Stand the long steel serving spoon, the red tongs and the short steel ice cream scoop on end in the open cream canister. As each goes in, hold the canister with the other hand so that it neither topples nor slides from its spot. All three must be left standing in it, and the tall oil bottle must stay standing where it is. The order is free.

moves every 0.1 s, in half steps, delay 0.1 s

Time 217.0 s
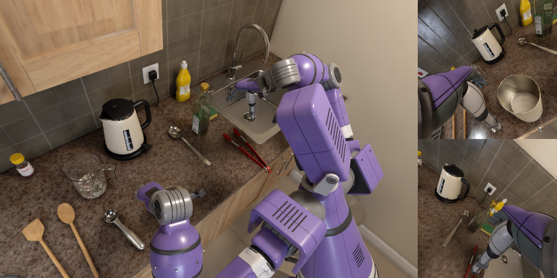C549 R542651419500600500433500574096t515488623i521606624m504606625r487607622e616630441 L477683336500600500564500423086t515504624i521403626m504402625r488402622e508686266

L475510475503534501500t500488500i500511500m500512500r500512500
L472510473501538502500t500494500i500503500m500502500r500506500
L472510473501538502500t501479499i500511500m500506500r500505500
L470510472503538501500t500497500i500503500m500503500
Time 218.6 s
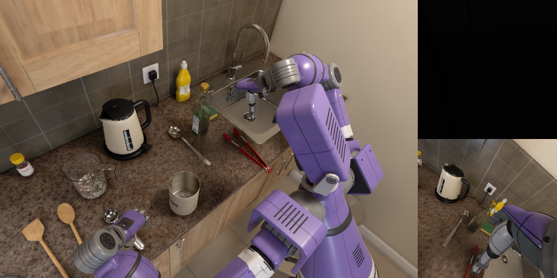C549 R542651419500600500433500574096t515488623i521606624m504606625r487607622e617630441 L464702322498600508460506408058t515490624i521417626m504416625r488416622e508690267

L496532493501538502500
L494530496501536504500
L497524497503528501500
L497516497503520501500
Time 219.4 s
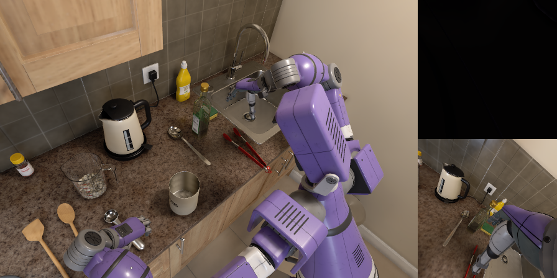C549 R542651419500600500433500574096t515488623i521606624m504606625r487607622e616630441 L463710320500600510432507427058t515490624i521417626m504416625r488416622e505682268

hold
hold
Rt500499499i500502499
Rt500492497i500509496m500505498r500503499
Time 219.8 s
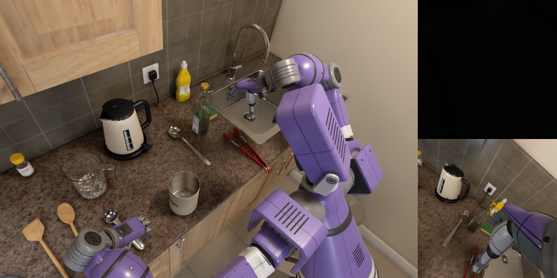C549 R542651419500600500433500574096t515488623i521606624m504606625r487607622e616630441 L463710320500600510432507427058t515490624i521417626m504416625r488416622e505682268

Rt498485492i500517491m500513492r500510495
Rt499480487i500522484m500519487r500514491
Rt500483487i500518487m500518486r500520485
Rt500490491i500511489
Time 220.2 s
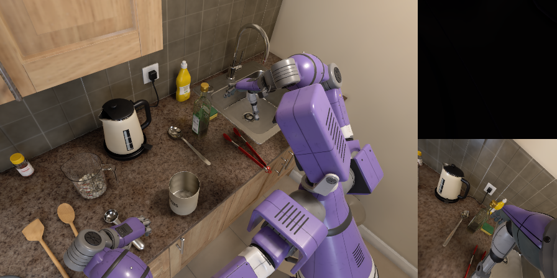C549 R542651419500600500433500574096t514471614i521623615m504621616r487618615e616630441 L463710320500600510432507427058t515490624i521417626m504416625r488416622e505682268

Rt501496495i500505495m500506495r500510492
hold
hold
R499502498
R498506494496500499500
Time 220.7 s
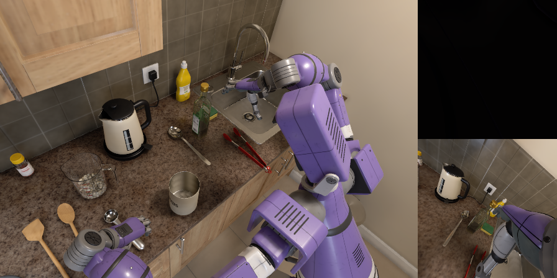C549 R542651419500600500433500574096t515464607i521630607m504630609r487631605e616630441 L463710320500600510432507427058t515490624i521417626m504416625r488416622e505682268

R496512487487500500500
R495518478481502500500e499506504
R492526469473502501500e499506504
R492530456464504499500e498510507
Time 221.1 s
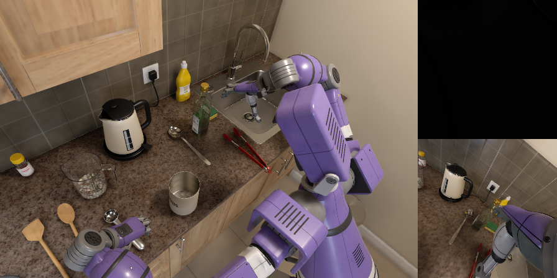C549 R541654416500600492433506574096t515464606i521630607m504630609r487631605e616631441 L463710320500600510432507427058t515490624i521417626m504416625r488416622e505682268

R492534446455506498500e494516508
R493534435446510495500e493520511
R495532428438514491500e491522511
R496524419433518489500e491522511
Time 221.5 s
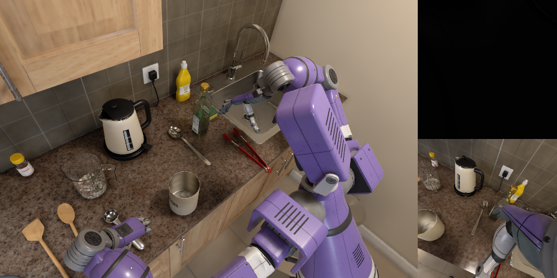C549 R540660403501592462437531571096t515464606i521630607m504630609r487631605e615634443 L463710320500600510432507427058t515490624i521417626m504416625r488416622e505682268

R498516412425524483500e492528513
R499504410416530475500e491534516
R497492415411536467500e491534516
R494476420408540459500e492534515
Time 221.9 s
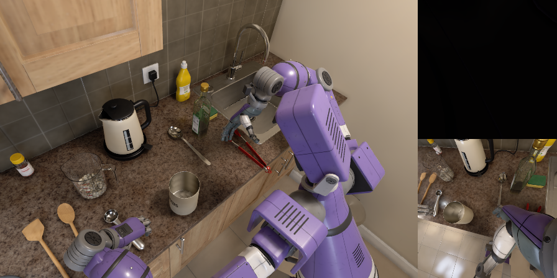C549 R540663383501560420455572553096t515464606i521630607m504630608r487631605e613639445 L463710320500600510432507427058t515490624i521417626m504416625r488416622e505682268

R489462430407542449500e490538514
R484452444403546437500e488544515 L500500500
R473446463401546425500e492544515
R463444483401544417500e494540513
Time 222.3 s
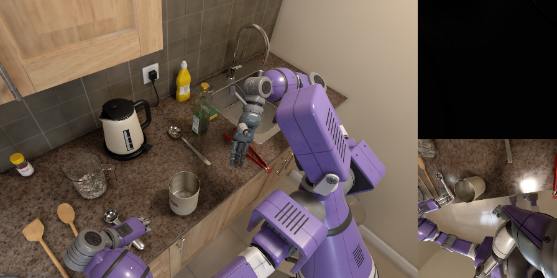C549 R537653368483500402499600500096t515464606i521630607m504630608r487631605e610647448 L463710320500600510432507427058t515490624i521417626m504416625r488416622e505682268

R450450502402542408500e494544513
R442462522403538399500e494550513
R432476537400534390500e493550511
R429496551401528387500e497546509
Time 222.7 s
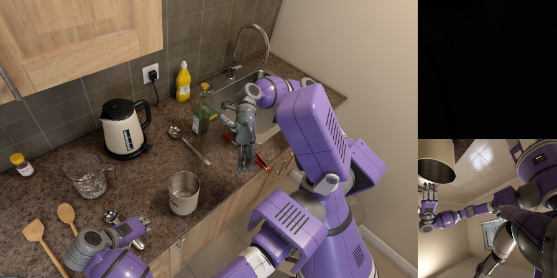C549 R525641368440465429546558433096t515464606i521630607m504630608r487631605e609656451 L463710320500600510432507427058t515490624i521417626m504416625r488416622e505682268

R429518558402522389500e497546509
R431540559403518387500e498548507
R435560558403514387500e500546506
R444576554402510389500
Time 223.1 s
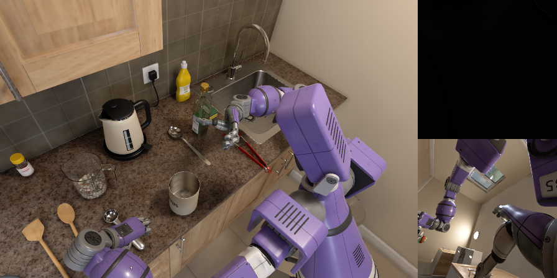C549 R509645380409494459540460417096t515464606i521630607m504630608r487631605e608665452 L463710320500600510432507427058t515490624i521417626m504416625r488416622e505682268

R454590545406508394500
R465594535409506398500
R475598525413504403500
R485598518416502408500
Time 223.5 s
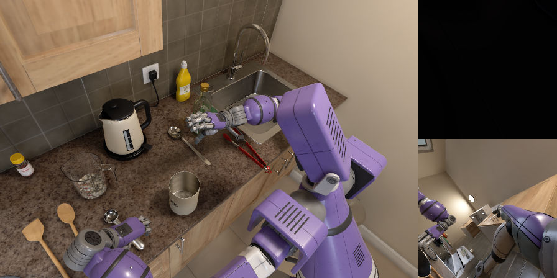C549 R499664389420537453478409466096t515464606i521630607m504630608r487631605e608675453 L463710320500600510432507427058t515490624i521417626m504416625r488416622e505681268

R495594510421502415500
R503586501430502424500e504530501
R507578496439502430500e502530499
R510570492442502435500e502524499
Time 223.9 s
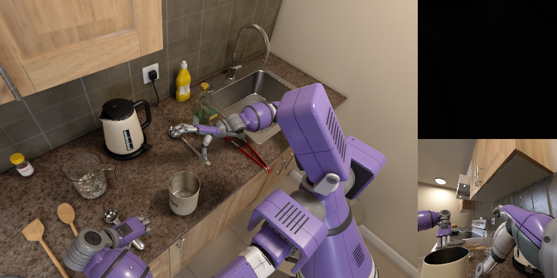C549 R499684390448547428425436513096t515464606i521630607m504630608r487631605e608681453 L463710320500600510432507427058t515490624i521417626m504416625r488416622e505682268

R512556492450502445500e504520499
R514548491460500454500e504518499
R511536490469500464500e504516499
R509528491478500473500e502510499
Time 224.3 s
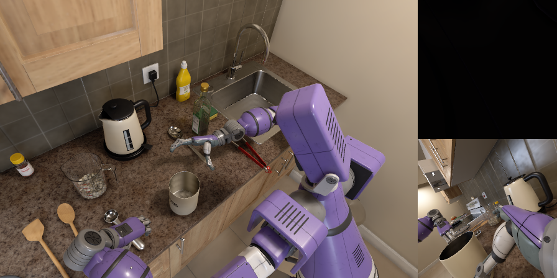C549 R502697387466536413406482529096t515464606i521630607m504630608r487631605e609686453 L463710320500599510432507427058t515490624i521417626m504416625r488416622e505682268

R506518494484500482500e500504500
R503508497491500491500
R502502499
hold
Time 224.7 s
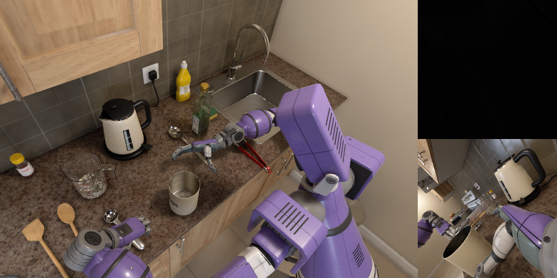C549 R503701386470529409405500531096t515464606i521630607m504630608r487631605e609687453 L463710320500600510432507427058t515490624i521417626m504416625r488416622e505682268

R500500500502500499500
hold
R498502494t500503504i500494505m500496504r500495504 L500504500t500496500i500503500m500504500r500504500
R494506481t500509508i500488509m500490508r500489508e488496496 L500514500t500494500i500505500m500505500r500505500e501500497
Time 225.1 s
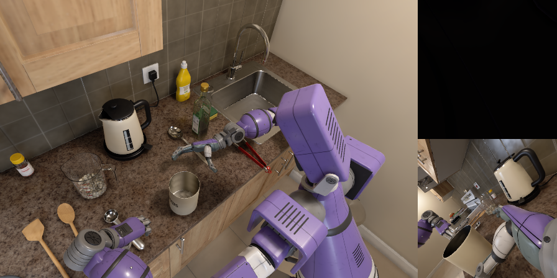C549 R504701386471529409405500531096t515464606i521630607m504630608r487631605e609686453 L463710320500600510432507427058t515490624i521417626m504416625r488416622e505682268

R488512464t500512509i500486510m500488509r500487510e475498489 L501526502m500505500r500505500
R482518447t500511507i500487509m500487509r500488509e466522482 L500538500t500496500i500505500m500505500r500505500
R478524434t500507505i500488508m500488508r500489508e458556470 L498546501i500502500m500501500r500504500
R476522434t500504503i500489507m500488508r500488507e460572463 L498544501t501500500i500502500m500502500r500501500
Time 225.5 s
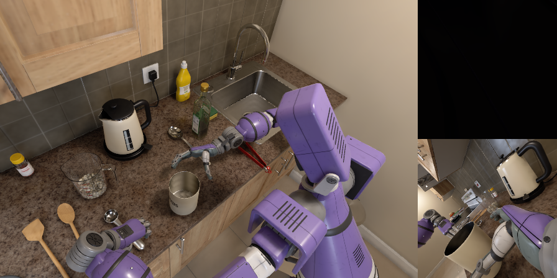C549 R502703379471530409405500530096t515475615i521616618m504618618r487618615e604687450 L463715320500600510432507427047t515484624i521422626m504422625r488421622e506683268

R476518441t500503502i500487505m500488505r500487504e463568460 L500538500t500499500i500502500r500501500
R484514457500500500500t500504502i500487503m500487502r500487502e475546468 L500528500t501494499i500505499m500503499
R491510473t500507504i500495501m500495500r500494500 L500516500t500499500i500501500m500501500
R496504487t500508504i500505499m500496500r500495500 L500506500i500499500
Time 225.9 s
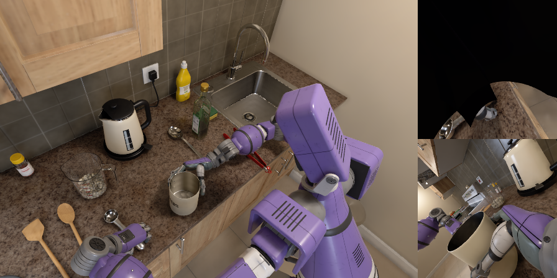C549 R497707366471530409405500530096t515481619i521599626m504603625r488602621e597700443 L463723320500600510432507427042t515482624i521426626m504424625r488424622e507687268

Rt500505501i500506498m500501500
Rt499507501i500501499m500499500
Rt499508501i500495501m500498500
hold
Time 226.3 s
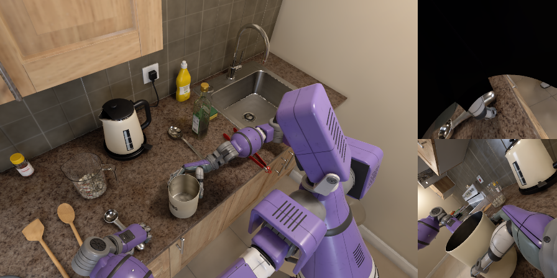C549 R497708365471530409405500530096t516484621i521600626m504600625r488598621e596701442 L463724320499600510432507427041t515481624i521425626m504424625r488424622e507687268

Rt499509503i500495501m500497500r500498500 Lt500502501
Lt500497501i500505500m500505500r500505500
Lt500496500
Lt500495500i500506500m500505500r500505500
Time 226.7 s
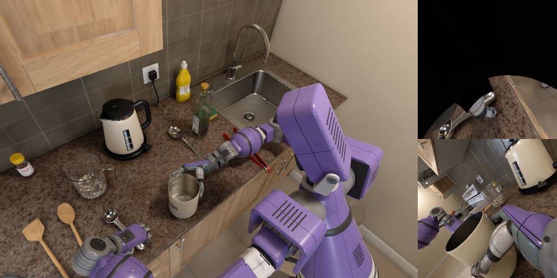C549 R497708365471529409405500530096t515485621i521598626m504597625r488596621e596701442 L463724320499600510432507427040t515480624i521426626m504425625r488425622e507687268

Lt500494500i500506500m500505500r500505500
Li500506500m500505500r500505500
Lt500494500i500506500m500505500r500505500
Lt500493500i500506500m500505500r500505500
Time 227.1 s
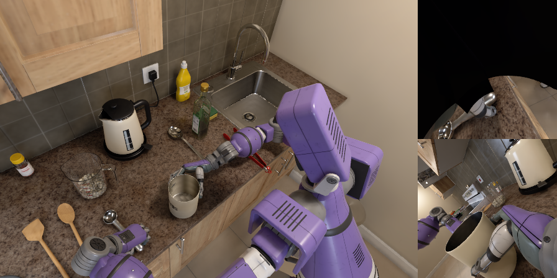C549 R497708365471530409405500530096t516485622i521598626m504597625r488596621e597701442 L462723320499600510432506427031t515478625i521433626m504432625r488432622e507687268

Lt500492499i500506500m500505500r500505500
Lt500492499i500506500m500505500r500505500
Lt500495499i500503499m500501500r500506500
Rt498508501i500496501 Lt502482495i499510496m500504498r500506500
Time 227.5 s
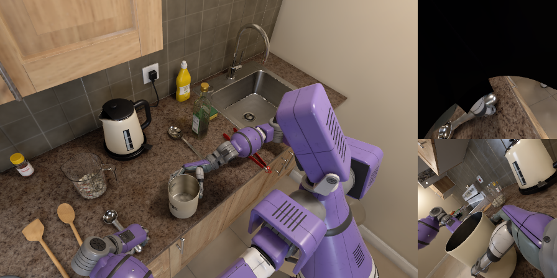C549 R497708365471530409405500530096t516485622i521598626m504597625r488596621e596701442 L462723320499600510432506427023t515476625i521438626m504437626r488438622e507687268

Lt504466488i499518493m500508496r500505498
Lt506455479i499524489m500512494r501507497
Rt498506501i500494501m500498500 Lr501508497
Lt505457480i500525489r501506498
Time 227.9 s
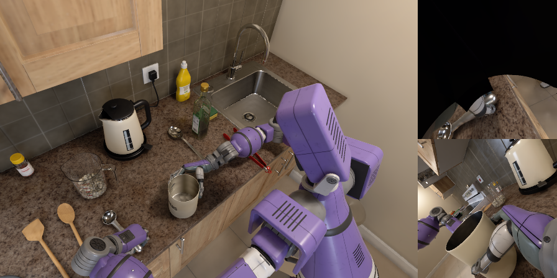C549 R497708365471530409405500530096t516487622i521599626m504598625r488596621e596701442 L462724320499600510432507427020t515474625i520439626m504439625r487440622e507687268

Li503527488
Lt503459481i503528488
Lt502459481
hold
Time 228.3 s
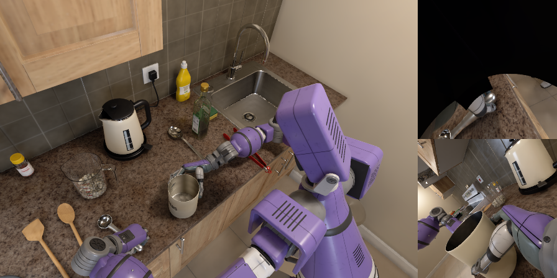C549 R497708365471529409405500530096t516486622i521599626m504597625r488596621e596701442 L462724320499600510432507427019t517472624i520437626m503439624r488442621e507687268

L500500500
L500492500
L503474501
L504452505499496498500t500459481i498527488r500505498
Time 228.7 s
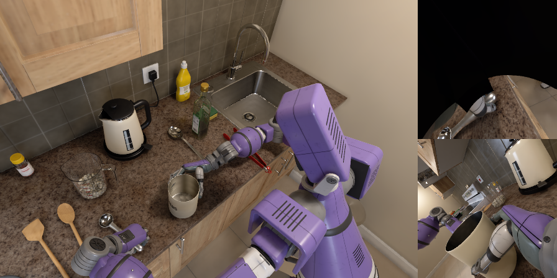C549 R497708365471530409405500530096t516486622i521599626m504597625r488596621e596701442 L462723320500600510432507427019t517473624i521438626m503439624r488441622e507687268

L509438509499492492500
L516428518501486483500
L523422526499482477500
L528420533500478475500
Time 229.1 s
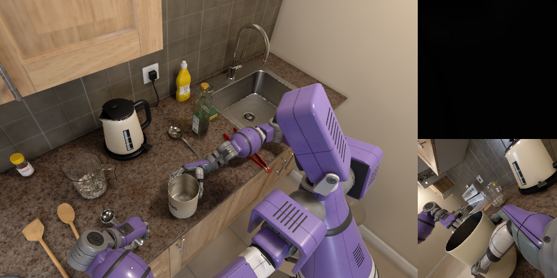C549 R497708365471530409405500530096t516486622i521599626m504597625r488596621e596701442 L465711323505599510437511423019t516473624i522438626m503439625r487440622e506682268

L530422534499476473500
L532420534499474473500
L532418534501474470500
L532420534501474470500
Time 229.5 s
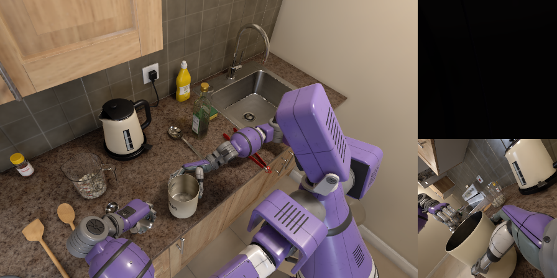C549 R497708365471529409405500530096t516486622i521599626m504597625r488596621e596701442 L471694330522597511454521413019t516473624i522438626m503439625r487440622e505675269

L530422534499474471500t500459481r501507497
L530422534499474473500
L532424532501474472500
L532426532501474472500
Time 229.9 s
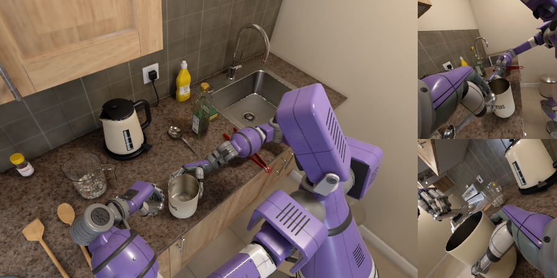C549 R497708365471530409405500530096t516486622i521599626m504597625r488596621e596701442 L479677337540590517477528407019t516473624i522438626m503439625r487441622e505671269

L532434532501474470500
L532448532499474471500
L532462534499474471500
L532470532501474472500
